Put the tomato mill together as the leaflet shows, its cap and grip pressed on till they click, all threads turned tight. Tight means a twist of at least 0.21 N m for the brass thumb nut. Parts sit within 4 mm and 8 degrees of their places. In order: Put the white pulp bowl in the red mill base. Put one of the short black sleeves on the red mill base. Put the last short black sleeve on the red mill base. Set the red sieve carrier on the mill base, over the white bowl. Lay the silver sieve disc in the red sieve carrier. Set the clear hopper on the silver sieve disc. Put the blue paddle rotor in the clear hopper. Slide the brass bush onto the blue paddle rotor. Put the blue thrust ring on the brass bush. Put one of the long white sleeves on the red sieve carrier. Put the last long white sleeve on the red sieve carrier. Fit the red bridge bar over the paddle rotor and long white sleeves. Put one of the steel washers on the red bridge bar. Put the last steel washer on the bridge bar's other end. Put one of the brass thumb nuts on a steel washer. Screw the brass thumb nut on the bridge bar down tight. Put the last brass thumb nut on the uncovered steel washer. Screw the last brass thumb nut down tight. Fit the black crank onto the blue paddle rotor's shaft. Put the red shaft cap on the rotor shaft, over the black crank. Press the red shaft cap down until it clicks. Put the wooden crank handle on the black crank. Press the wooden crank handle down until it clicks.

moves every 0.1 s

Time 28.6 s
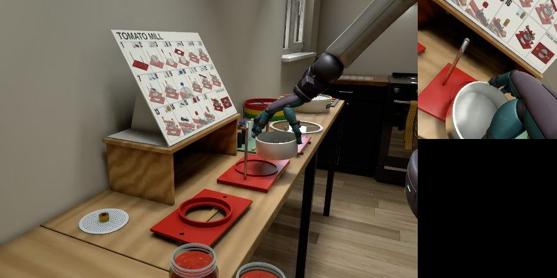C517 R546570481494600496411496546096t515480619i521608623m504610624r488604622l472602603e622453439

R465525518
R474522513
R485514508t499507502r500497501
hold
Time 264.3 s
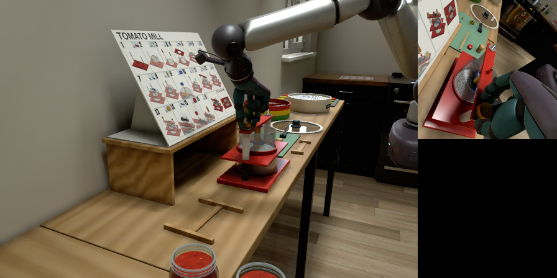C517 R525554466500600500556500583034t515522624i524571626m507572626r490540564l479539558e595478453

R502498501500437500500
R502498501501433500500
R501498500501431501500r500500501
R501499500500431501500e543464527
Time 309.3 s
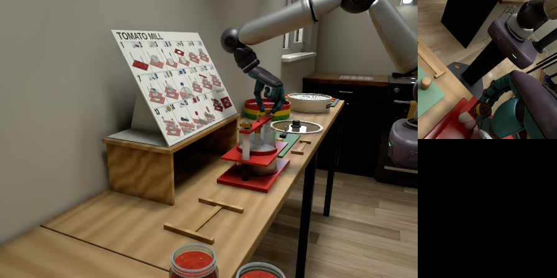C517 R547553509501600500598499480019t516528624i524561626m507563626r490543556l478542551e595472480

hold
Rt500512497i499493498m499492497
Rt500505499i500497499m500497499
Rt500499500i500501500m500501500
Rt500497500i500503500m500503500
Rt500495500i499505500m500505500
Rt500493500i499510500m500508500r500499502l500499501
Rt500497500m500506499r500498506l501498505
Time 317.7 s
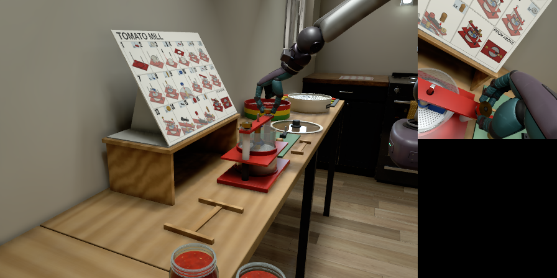C517 R547553508500600499423500564019t514529624i524563625m506564625r490543556l478542551e640448479

R500499501501545500500e478505488
R501499501501556500500t505516496i498492498
R501500501501564500500
R501500501501568500500
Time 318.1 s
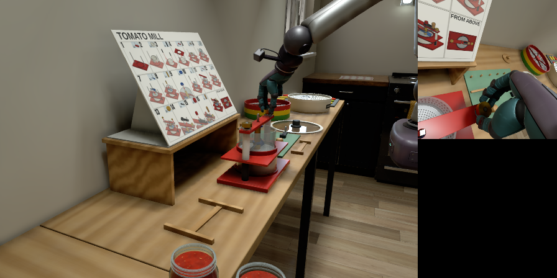C517 R547553509499600500477500597019t515529624i524562625m506563625r490543556l478542551e631451474

R501500501501569499500
R501500501500569499500
R501500500500569499500
R501500500500569499500
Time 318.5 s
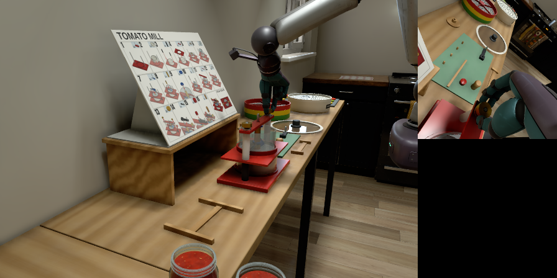C517 R547553509499600501555500583019t515528624i524562625m506563625r490543556l478542551e613459470

R501500500499569499500
R501500500499569499500
R502500500499569500500
R502500500499568500500
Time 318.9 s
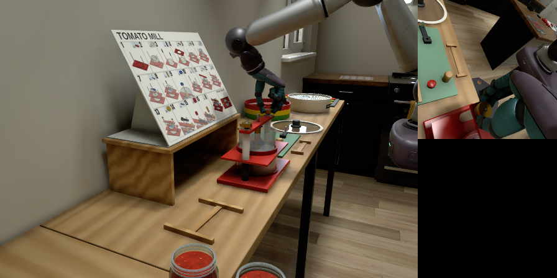C517 R547553508499600501599500517019t515529624i524563625m506563625r490543556l478542551e599469473

R501500500499551499500
R501500501498529499500
hold
hold
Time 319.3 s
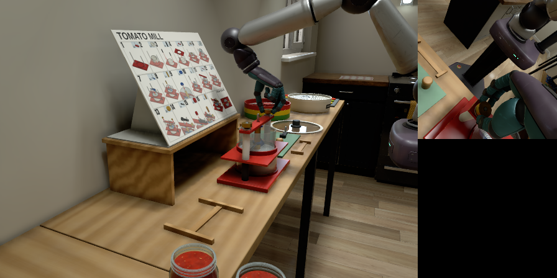C517 R547553508500600501598500482019t515529624i524563625m506563625r490543556l478542551e595473477

hold
Rt503514496i498493498m500495498
R502500500500500500500t501506498i499497499m500498499
Rt500499500i500501500m500501500
Rt500497500i500503500m500503500
Rt500496500i500505500m500505500
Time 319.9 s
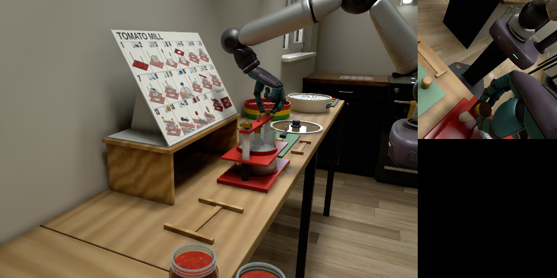C517 R547553508500600501598500482023t515527624i524565625m506565625r490543556l478542551e595473477

Rt501494500i500508500m500507500r500498504l500498503
R501499500t500496500i500506500m500504500
Rt500498500i500503500r500498507l501498506
R501499501500498500500r500500504l500500504
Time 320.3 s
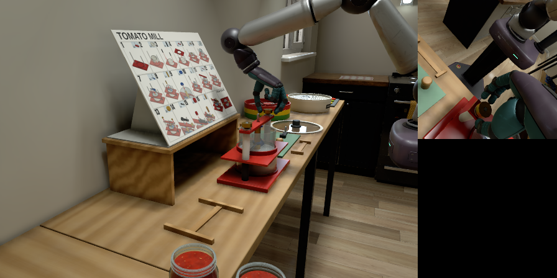C517 R547554508500600500598500482034t515522624i524572625m506571625r490541560l478540554e595473477

R501499501500482500500r500500504l500500502e504496497
R502500501500460500500l500500502
R502499500499442500500r500500502
R502499500500434500500r500500502
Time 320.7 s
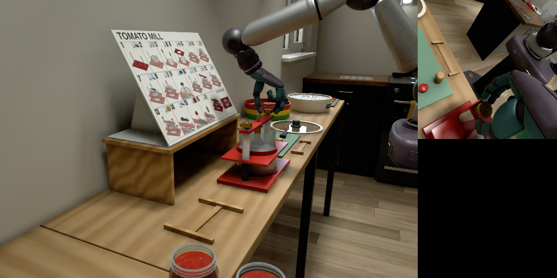C517 R547554509500600500598500518034t515522624i524572625m506571625r490541564l478540558e598470474

R501498500500431500500l501500501
R501499501500431500500r500499501
R501499501500431500500l500500501
R501499501500431500500l500499501
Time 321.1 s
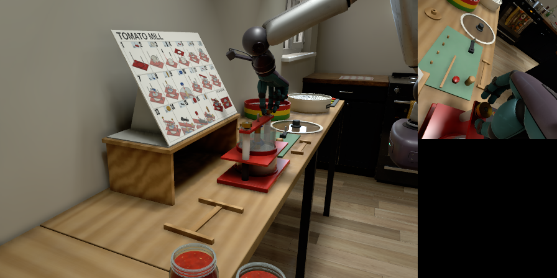C517 R547554509500600500555500584034t515522624i524572625m506571625r490540566l479540559e611460470

R501499500501430500500
R501499499501430500500
R501499499500431500500
R502499499500432500500
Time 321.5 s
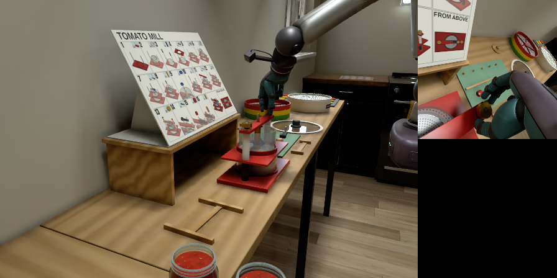C517 R546554509501600500476500597034t515522624i524572625m506571625r490540566l479539560e628452473

R502499500500440501500
R502499500500450501500
R502499500499459501500
R502499501499464501500
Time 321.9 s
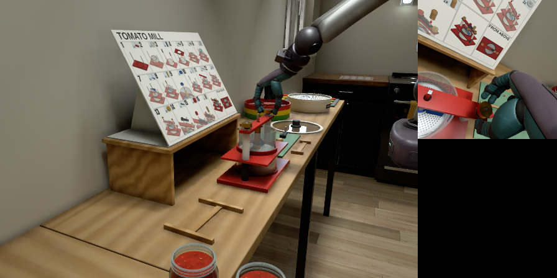C517 R547554508501600500423501564034t515522624i524572625m506571625r490540566l479539560e638448479

R501498501500467501500
R501498502500469501500
R501499501500471501500
R501499502500471501500
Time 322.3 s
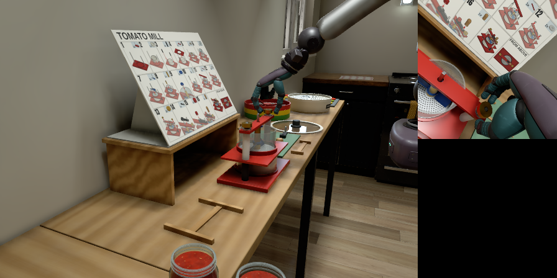C517 R547554508501600500405501531034t515522624i524572625m506571625r490540566l479539560e642448486

R501499501500470500500
R501499501500467500500
R501499500500463500500e507512553
R501499500499460501500
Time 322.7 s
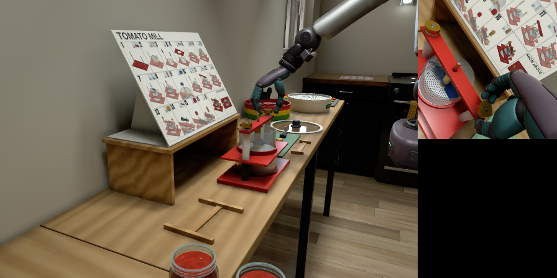C517 R547554508502600501400502494034t515522624i524572625m506571625r490540566l479539560e643450499

R501498500499453501500
R501497500499443501500
R501498500499436501500
R501499501499432501500
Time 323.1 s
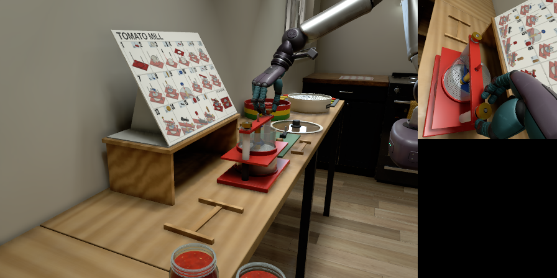C517 R546553508501600501423501437034t515522624i524572625m506571625r490540566l479539560e643460522

R502500502500431500500
R502501501500431500500
R502501500500431499500
R502501500500431499500
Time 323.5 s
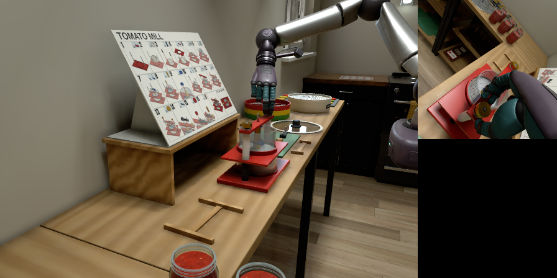C517 R547553508499600500493500400034t515522624i524572625m506571625r490540566l479539560e630476537

R502501500501431499500
R502501499501431499500
R501500499501431499500
R501500499501432499500
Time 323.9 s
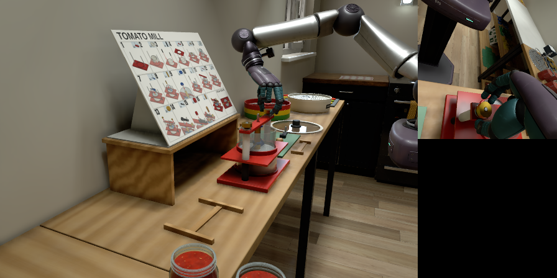C517 R547553509499600499568500426034t515522624i524572625m506571625r490540566l479539560e612487536

R501500499501447499500
R501499499502469499500
hold
hold
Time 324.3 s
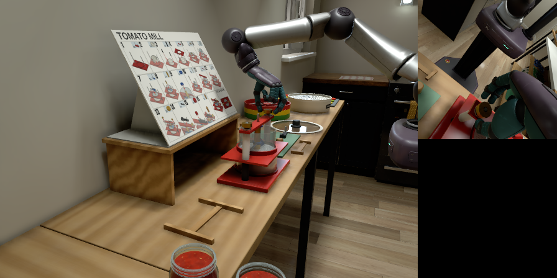C517 R547553509500600500594500465034t515522624i524572625m506571625r490540566l479539560e605489531

hold
Rt500502500i500497500m500499500
Rt500505500i500495500m500496500
Ri500495500
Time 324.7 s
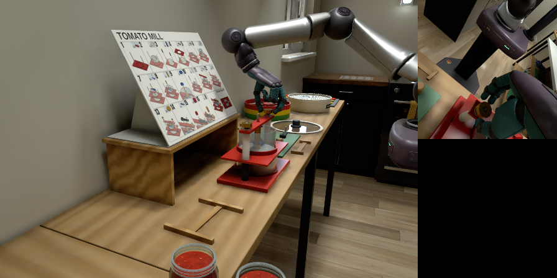C517 R547553509500600500594500465030t515524624i524569626m506570625r490540566l479539560e604489531

Rt500504500i500495500m500496500
Rt500504500i500495500m500496500
Rt500504500i500494500m500496500
Rt500499500i500499500m500496501
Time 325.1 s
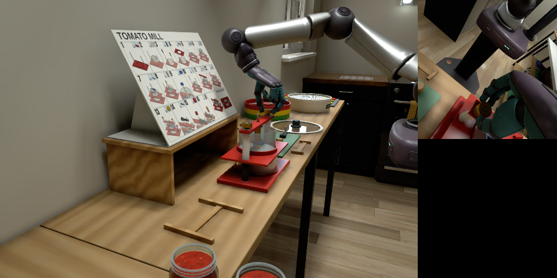C517 R547553509500600501594500465022t515527625i524564626m506564625r490540566l479539560e604489531

R501500500t500501499i499498499m501500500
Rt501509498i499495498m500498499r500500499l500501499
Rt501516496i499492498m500495497r500500497l501500497
Rt501516496i499491498m499494497l501501497
R502500500500516500500r500500497
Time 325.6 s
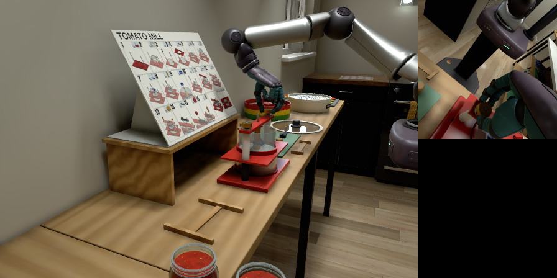C517 R547553508500600501593500465020t515529624i524563626m506563624r490540563l479539557e604489531

R502500500500538500500i498490497m500494498r500500497l501500498
R502500500500557501500t502515496r500500497l500500498
R501500500500566501500t503517495m500494498r500500497l500500498
R501499500499569501500r500500497l500500498
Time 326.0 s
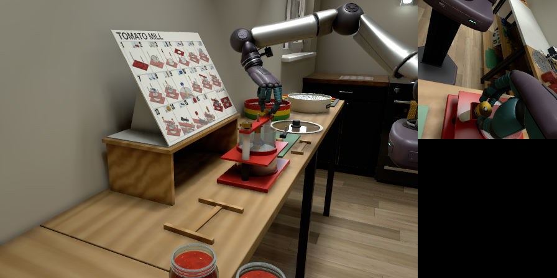C517 R547554508500600501554501416019t514529624i524563626m506563624r490540560l479540554e613485535

R501499500499569500500t504517495l500501498
R501499500499569501500r500501498l500501498
R500500499500569501500
R500500500500570501500
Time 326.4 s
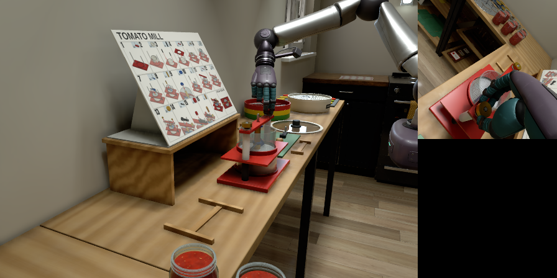C517 R547554508501600501476501403019t514529624i524563626m506563624r491541558l479541552e630474536

R500500500500570501500t504516495m500495498r499501499l500501499
R501500500500569501500
R501500500500568501500t503514496i499492497l500501499
R501500500500562501500t504516495i498491497r500501499
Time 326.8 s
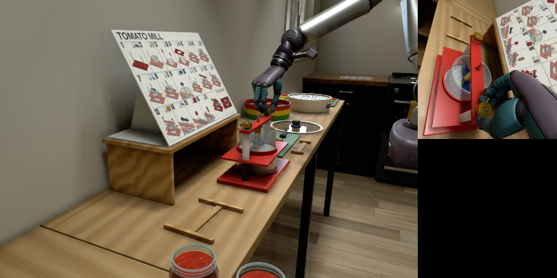C517 R547554508501600500413501451019t514528624i524563625m506563624r490542557l478542551e643459520

R501500500501553501500t504518495m500495498
R501500500501545500500r500502499
R501500500501540500500
R501500500501534501500t504517495i499490497
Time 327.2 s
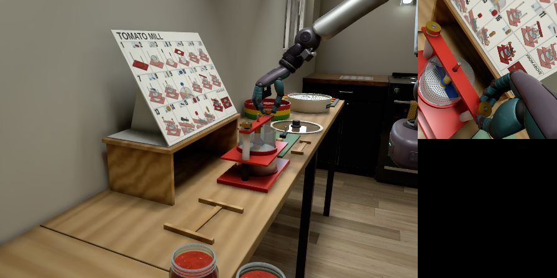C517 R547554508501600500400501504019t515529624i524563625m506563624r490543556l478542551e644450498

R501500500501530501500
R501500500501527500500
R501500500500527500500
R501500500500528500500
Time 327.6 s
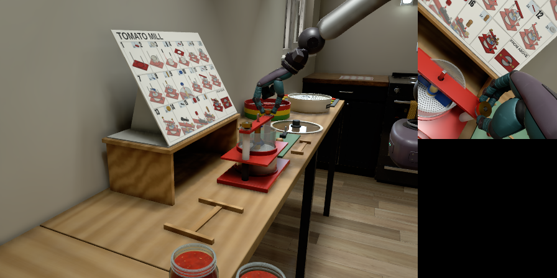C517 R547554509500600499407500536019t515529624i525563625m506563624r490543556l478542551e642448485

R501500500500530500500
R501500500501533499500
R500500500502535499500
R500500501502541499500
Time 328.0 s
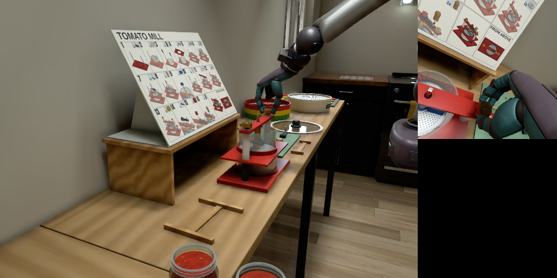C517 R547554508500600499428501569019t515529624i525563625m506563624r490543556l478542551e639448478

R500500501502551500500e472508485
R500500501501561500500
R501500501501567500500
R501500501501569499500
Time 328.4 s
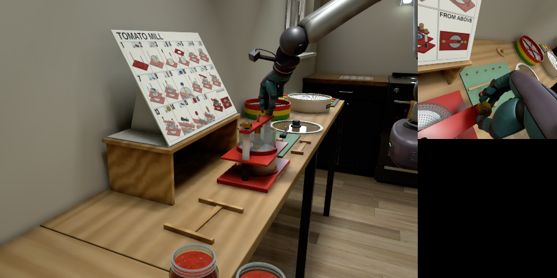C517 R547554509499600499489501599019t515529624i525563625m506563624r490543556l478542551e628452473

R501500501501569499500
R501500501501569498500
R501500500500569499500
R501500500500569499500
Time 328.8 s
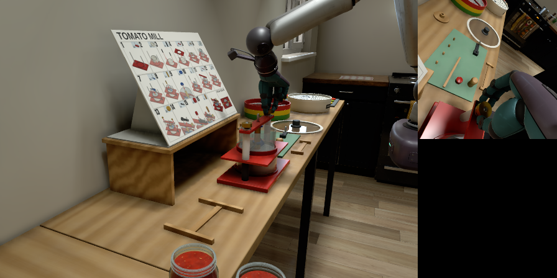C517 R547554509499600500565500576019t514529624i525563625m506563624r490543556l478542551e611461469

R501500500500569499500
R501500500499569499500
R501500500499569499500
R501500500499559499500
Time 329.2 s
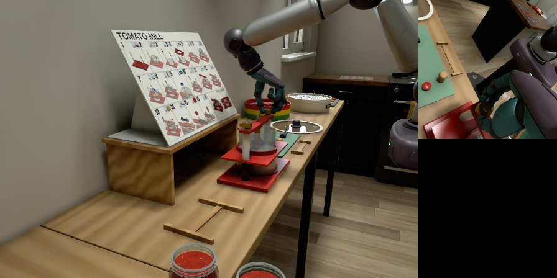C517 R547554508499600501600501505019t514529624i525563625m506563624r490543556l478542551e597470472

R501499500499537499500
R501499500499517499500
Rt506517495
Rt506515496i498491497m500496498
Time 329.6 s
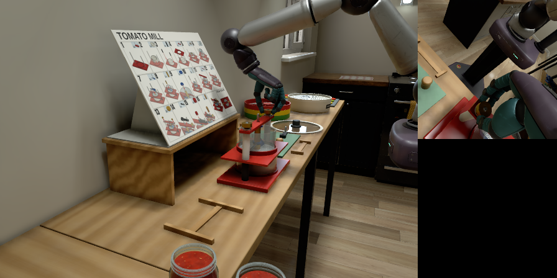C517 R547554508501600501598500482019t515529624i525563625m506563624r490543556l478542551e594473476

R502500501t505512497i498492498m500497499
Rt503510498i498494498
Rt501504499i499497499m500499500
Rt499499500i500501500m500501500
Rt500497500i501503500m500503500
Rt500496500i501505500m500505500
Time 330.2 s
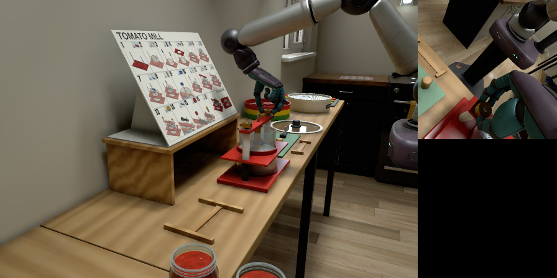C517 R547554508501600501598499482023t515526624i524565626m506565624r490543556l478542551e594473476

Rt500494500i500507500m500507500r500499502l500499501
R501499500t500497500i499505500r500498506l501498505
Rm500503501r500498504l500498504
R501499500500497500500r500498506l501499506
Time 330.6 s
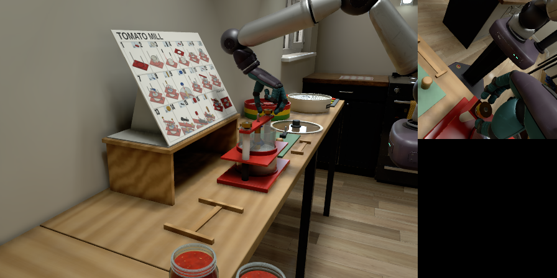C517 R547554509501600501598499482034t515522624i524571626m506571625r490541560l478540555e594473476

R501499500500480501500r500499505
R502500500500458501500l501499504
R502499500500441500500r500500502l500500502e521481483
R502499500500433499500r500500501l500500501
